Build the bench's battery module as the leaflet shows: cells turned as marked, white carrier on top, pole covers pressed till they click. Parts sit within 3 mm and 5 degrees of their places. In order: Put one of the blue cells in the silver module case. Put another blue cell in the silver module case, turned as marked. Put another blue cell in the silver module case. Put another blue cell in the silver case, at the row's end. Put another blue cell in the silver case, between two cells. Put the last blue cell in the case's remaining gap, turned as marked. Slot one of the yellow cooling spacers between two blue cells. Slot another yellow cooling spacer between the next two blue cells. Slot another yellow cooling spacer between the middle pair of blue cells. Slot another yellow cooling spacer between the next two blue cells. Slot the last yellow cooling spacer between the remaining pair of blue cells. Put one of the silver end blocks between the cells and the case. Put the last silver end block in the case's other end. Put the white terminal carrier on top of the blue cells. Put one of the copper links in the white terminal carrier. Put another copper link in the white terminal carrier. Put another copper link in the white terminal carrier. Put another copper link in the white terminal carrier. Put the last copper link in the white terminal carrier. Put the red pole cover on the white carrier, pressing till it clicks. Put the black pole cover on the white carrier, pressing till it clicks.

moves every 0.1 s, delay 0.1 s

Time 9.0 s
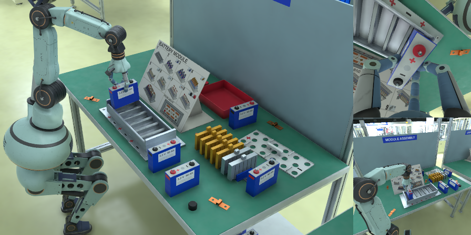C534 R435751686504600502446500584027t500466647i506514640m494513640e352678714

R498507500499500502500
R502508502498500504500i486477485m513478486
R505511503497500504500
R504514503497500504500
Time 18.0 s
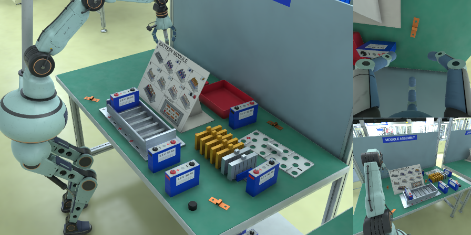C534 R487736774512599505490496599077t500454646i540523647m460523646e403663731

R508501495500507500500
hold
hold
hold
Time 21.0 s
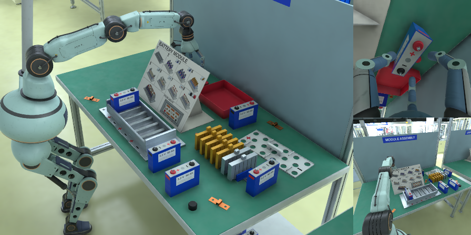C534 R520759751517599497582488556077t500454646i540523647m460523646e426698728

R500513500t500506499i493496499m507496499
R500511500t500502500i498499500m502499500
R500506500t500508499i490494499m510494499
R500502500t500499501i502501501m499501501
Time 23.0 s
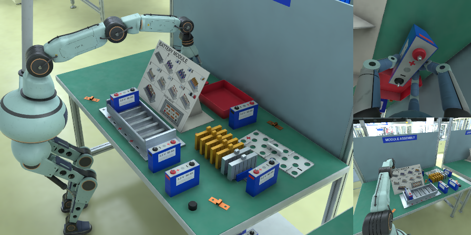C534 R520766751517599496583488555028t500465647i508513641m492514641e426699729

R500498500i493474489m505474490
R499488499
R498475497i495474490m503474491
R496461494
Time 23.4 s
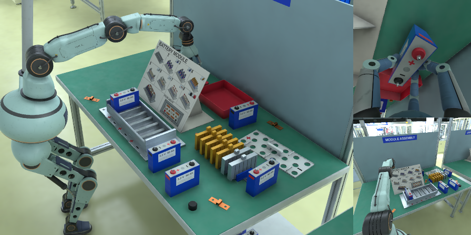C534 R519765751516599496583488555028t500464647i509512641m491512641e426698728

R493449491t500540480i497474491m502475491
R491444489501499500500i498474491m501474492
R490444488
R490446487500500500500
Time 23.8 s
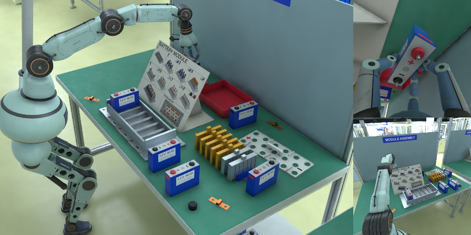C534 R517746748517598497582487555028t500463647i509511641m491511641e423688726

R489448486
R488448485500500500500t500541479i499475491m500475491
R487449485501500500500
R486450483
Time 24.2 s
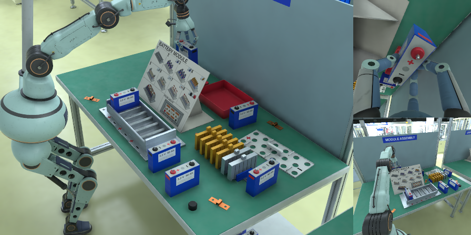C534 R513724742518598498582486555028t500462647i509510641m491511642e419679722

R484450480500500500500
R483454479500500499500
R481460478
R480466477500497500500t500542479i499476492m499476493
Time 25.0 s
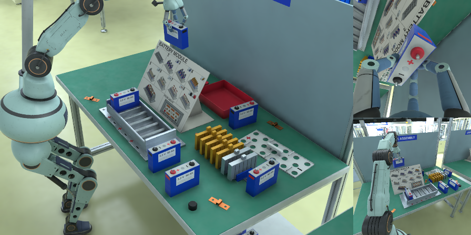C534 R499693725519598500577485562028t500462647i509510641m491510641e404657711

R472509465498474501500
R476515470497476501500
R479517474497478501500
R480518475498479501500
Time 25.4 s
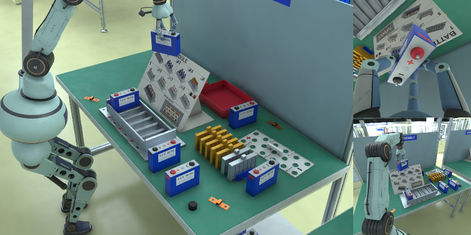C534 R486697708517598505545487588028t500462647i509510641m491510642e389646705

R481519475498479501500
R479523472498477501500
R478526471498476501500
R476530469498476500500
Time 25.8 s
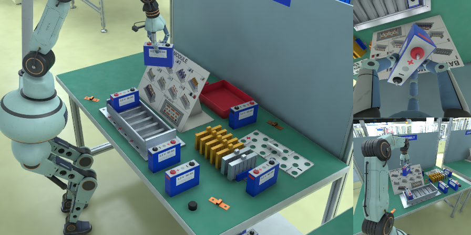C534 R478706699514599508518489598028t500462647i509510641m491510642e382642702

R475532468498475500500
R474533467499476500500
R475532468499479500500
R475534468498481500500
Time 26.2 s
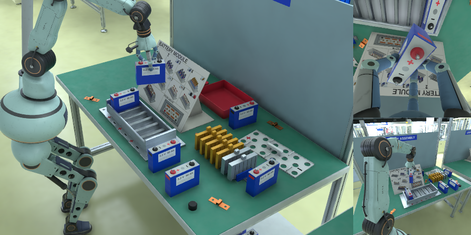C534 R467721685510599512481490598028t500462647i509510641m491510642e379641699

R475534469498484500500
R476532472498488500500
R478529475498491500500
R482522481499494500500
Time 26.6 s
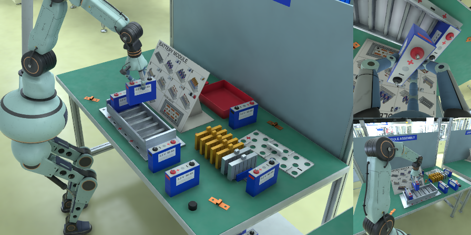C534 R455740670507599514454491588028t500462647i509510641m491510642e380641695

R488514487499497500500
R494506493
hold
hold
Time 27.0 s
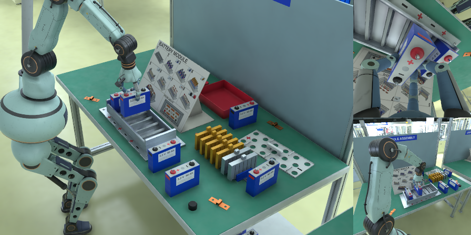C534 R450748664506599513449492585028t500462647i509510641m491510642e381642693

hold
hold
R499498499501499496500
R498500498502498493500
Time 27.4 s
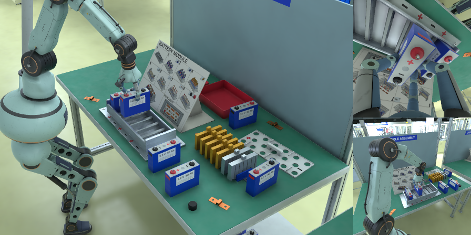C534 R450748664506599513449492585028t500462647i509510642m491510642e381642693

R497503498502499493500
R496506498502500496500
R495507498501500498500
R495507497
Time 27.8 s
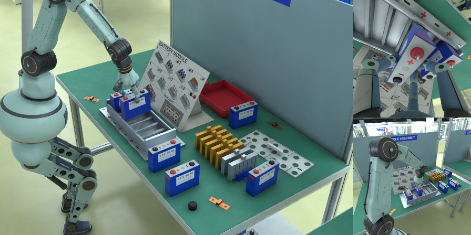C534 R449751663514597517446493584028t500462647i509510641m491510642e380641692

R499506499498500501500
R502508502497500503500
R504512503497500504500
R505513503497500504500
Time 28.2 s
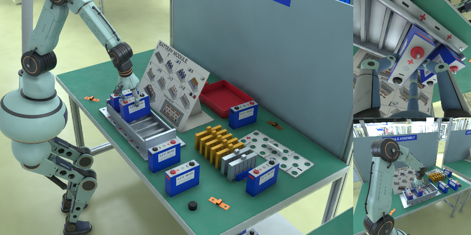C534 R449755663512598515447493584028t500462647i509510642m491510642e382643691

R502511502498500503500
R500506501
R499501500499501500500
hold
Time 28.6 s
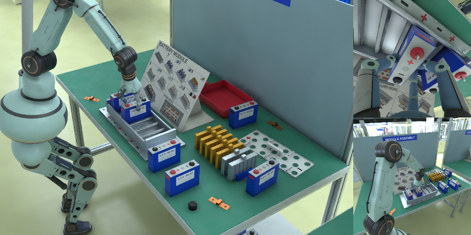C534 R450761664508599513447493584028t500462647i509510642m491510642e387645690

hold
R500497500
hold
R500500500500500500500t500524492i497490497m502490497
Rt500499500i499500500m501500500
Rt500498500i502501500m498501500
Rt500496500i504501500m496501500
Rt500496499i514505502m486505502
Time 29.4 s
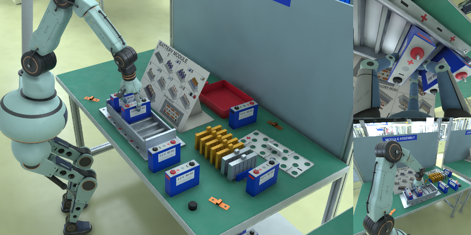C534 R450762664507599513447493585031t500460647i509512642m491512642e387645690

R500500500i521508504m479507504
Rt500500499i521506504m480506504
Rt500505500i512503503m489503503
R499494500t500499500i510504501m490504501
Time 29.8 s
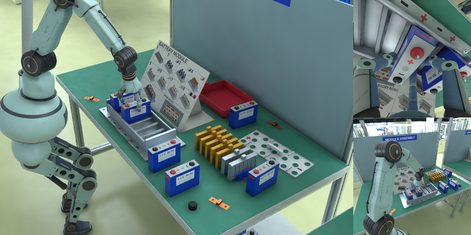C534 R450761664508599512447493585052t500456646i523517644m476516644e387645690

R499485500t500499501
R499478498t500498500
R498476494
R496478484499502502500
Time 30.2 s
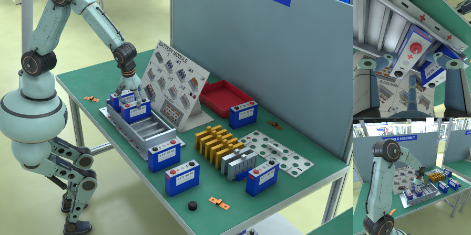C534 R450756663508599512447494585069t500457647i536521646m464521646e384643692

R491482470498503503500
R487488459498504503500
R485493452498505503500
R485497450497506504500
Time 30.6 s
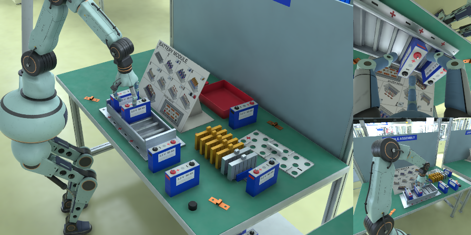C534 R446748651505599510451494587070t500457647i537522646m463521646e381643689

R484500449496506504500
R484503451496505504500
R486505453497505503500
R488508462497504503500
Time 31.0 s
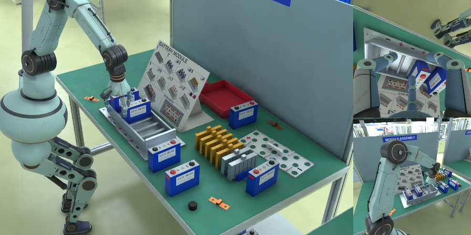C534 R438747629500600506459495591070t500457647i537522646m463521646e384645681

R491510474497503502500
R496508486498502501500
R499503495
R500501499
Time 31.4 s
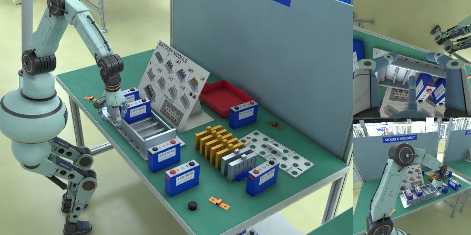C534 R434751617498600503464496593070t500457647i537522646m463521646e386649674

hold
R500500500
B500499500
B501496502
B502492504
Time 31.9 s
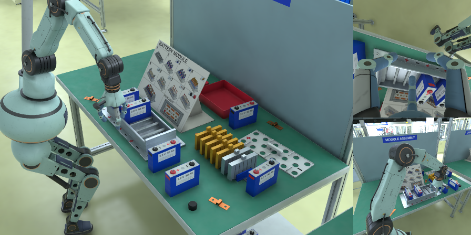C534 R434751617498600503464497593070t500457647i537522646m463521646e386649674

B502489506
B503485508
B504481510
B505477512
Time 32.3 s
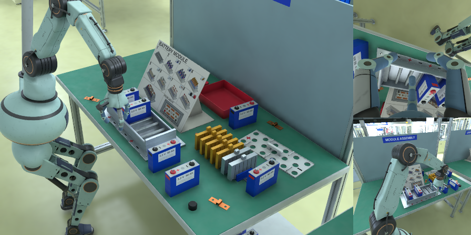C534 R438751614498600503462497593070t500457647i537522646m463521646e389649670

B505474514
B506472515
B507470516
B507467517
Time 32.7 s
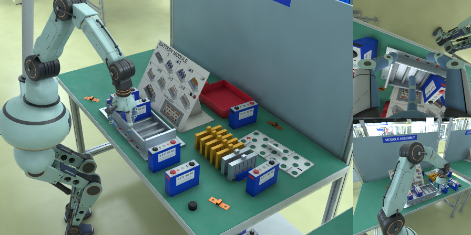C534 R445751608498600502459497591070t500457647i537522646m463521646e395649662

B507465518
B508464519
B508463520
B508462520
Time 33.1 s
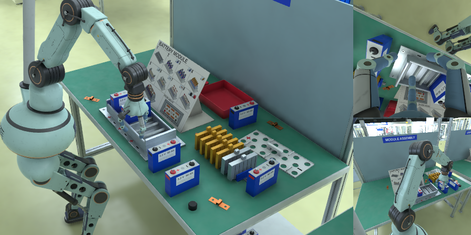C534 R459751599497600502454497589070t500457647i537522646m463521646e405649651

B508463519
B509463520
B508464519
B508465518
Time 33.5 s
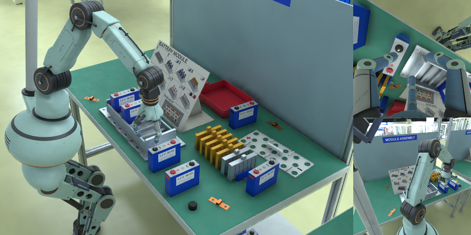C534 R474751591497600502448497585070t500457647i537522646m463521646e417649639

B507467518
B507468517
B506471515
B506473514
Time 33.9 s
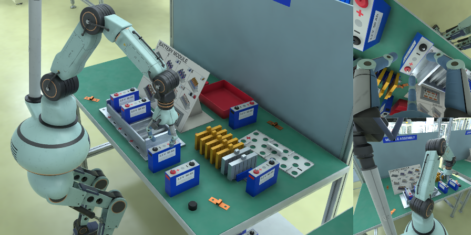C534 R487751585497600502444497583070t500457647i537522646m463521646e427649630

B505477513
B504479511
B503483509
B503487507
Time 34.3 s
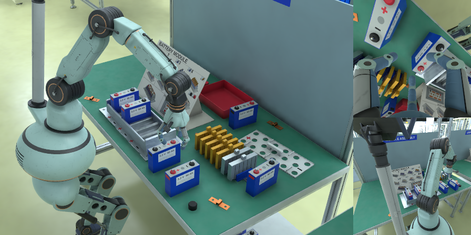C534 R497751581497600502440497580070t500457647i537522646m463521646e436649623

B502491505
B501494503
hold
hold
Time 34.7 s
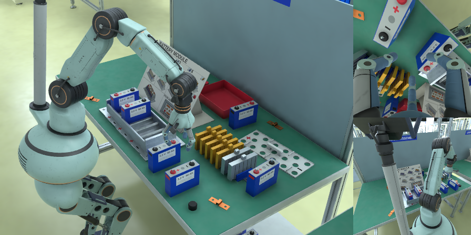C534 R501751579497600502439497579070t500457647i537522646m463521646e439649621

hold
hold
hold
R500500492499501500500t500499500i502501500m498501500
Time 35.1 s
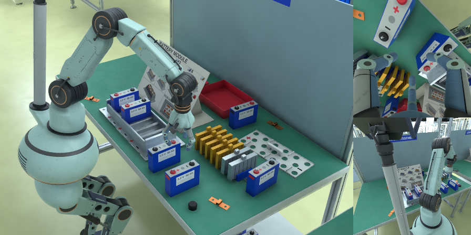C534 R501751579497600502439497579070t500457647i537522646m463521646e439649621

R501499484499502501500
R501500475498503501500
R501501467497503501500
R501503465497503502500
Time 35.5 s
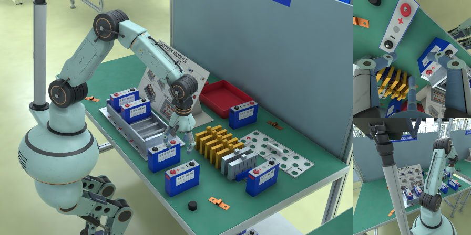C534 R502751573496600500441498581072t500456646i538522646m462522646e440650618

R501505468497503501500
R501508476498503501500
R501509486
R500506494499501500500
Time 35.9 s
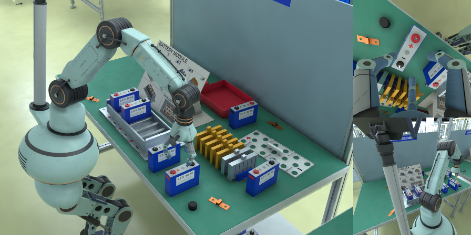C534 R502753559494600497445499584073t500456646i538523646m462522646e444655611

R500502499
hold
hold
R499506499
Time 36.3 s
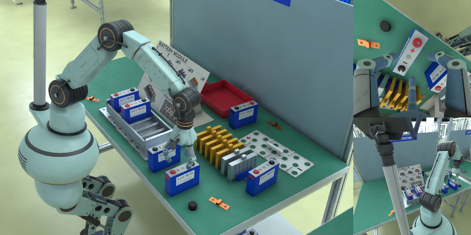C534 R502755558494600497446500584073t500456646i538523646m462522646e445656610

R498512498
R498519499500501500500
R499523500
R500520500t500506499i493495499m507496499
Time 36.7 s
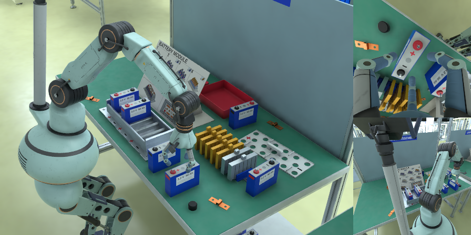C534 R501759557494600496446500584073t500456646i538523646m462522646e446657609

R500513500t500502500i498498500m502499500
R499506500t500508499i490494499m510494499
Rt500499501i501501501m499501501
R500500500m498501501
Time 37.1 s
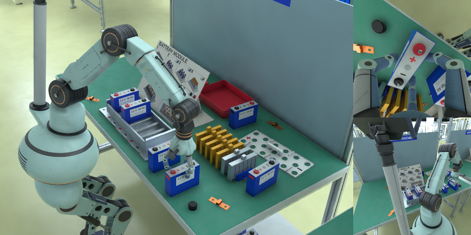C534 R501766557494600497447500585065t500459646i535520646m465520646e448659607

Rt500504501i497498501m503498501
Rt500512500i490494500m510494500
Rt500513500
Rt500500499i490494500m510494500
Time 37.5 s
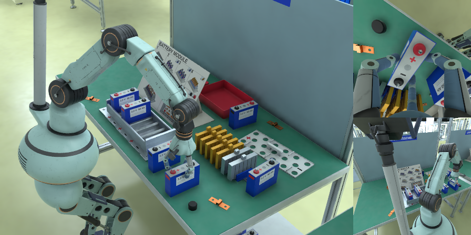C534 R501766557494600496447500585055t500464647i531518647m469518647e448659607

Rt500513495i488492495m512492495
Rt500526488i475484485m525483485
Rt500537482i468479476m532479476
Ri474479480m526479480
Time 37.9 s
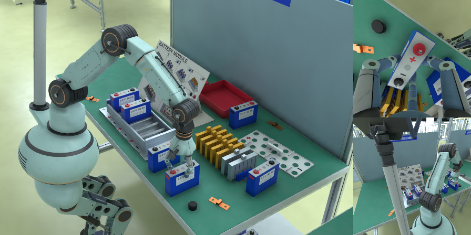C534 R501766557494600496447500585039t500465647i519514645m481515645e448659607

Rt500539481i483478486m518478485
Rt500537483i491478490m509478490
Ri491477490m508477490
Rt500537482i492476489m507476490
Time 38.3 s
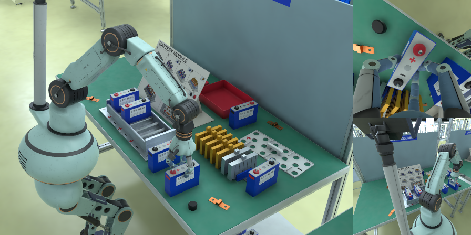C534 R501766557494600496447500585028t500466646i508514640m492514640e448659608

hold
Ri493475489m506475490
Ri494474490m505475491
Ri495474490m504474490
Rt500538481i496474490m503474491
Ri497473490m502474491
Ri498473491m501473491
R500493500i499472491m500473492
R500484500
R500470502
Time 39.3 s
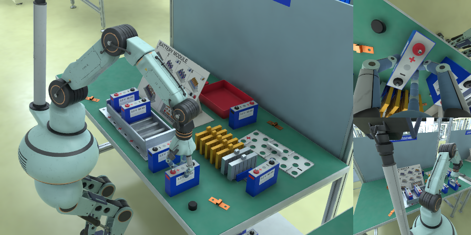C534 R501766557494600497447499585028t500465646i508513641m492513641e448659608

R498454506
R494449515
R489453525
R485460535t500540480i500474491m500474491
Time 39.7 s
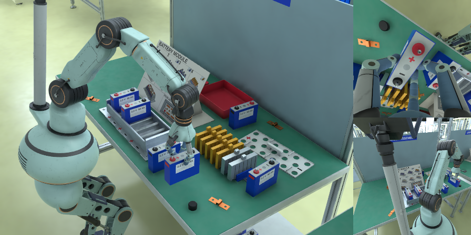C534 R500749560494600497447500585028t500464647i509512641m491512642e442652612

R482467541
R480474545
R479480547
R478486549
